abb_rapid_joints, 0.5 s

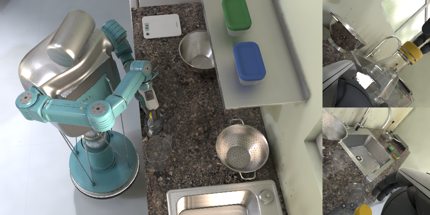R joints 102 -19 -94 86 -107 111 -46, 366 117 1151, 0 0 -100, 84 -54 0, 53, tips 15 13 124, 24 81 125, 6 81 125. L joints -19 23 -21 116 -46 4 149, 374 82 1023, 37 -93 1, -93 -37 4, 23, tips 18 -33 122, 21 -78 125, 5 -63 123. Torso joints 426. Camera 946 -515 2658, -32 38 -86, 77 63 -1
T_ROB_R: MoveAbsJ [102.4,-19.1,-93.8,85.8,-106.5,110.6,-46.3], vmax, fine, tool0;
T_ROB_R: g_MoveTo 53.5;
T_ROB_R: Set_thumb [15.2,12.7,124.1];
T_ROB_R: Set_index [23.7,81.1,125.1];
T_ROB_R: Set_middle [6.3,81.1,125.3];
T_ROB_L: MoveAbsJ [-19.0,22.7,-20.8,115.7,-45.8,4.4,149.2], vmax, fine, tool0;
T_ROB_L: g_MoveTo 22.8;
T_ROB_L: Set_thumb [17.6,-32.5,122.2];
T_ROB_L: Set_index [21.4,-77.6,124.9];
T_ROB_L: Set_middle [4.9,-63.1,123.4];
Set_torso [426.5];

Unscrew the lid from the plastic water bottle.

T_ROB_R: MoveAbsJ [100.4,-19.1,-96.3,86.2,-107.9,108.8,-45.1], vmax, fine, tool0;
T_ROB_R: g_MoveTo 54.1;
T_ROB_R: Set_thumb [15.0,12.4,124.1];
T_ROB_R: Set_index [24.1,81.7,125.6];
T_ROB_R: Set_middle [6.3,81.2,125.2];
T_ROB_L: MoveAbsJ [-19.3,21.1,-19.8,114.2,-46.0,6.1,148.6], vmax, fine, tool0;
T_ROB_L: g_MoveTo 7.5;
T_ROB_L: Set_thumb [14.3,-51.3,116.3];
T_ROB_L: Set_index [21.6,-70.0,124.4];
T_ROB_L: Set_middle [4.7,-60.1,122.7];
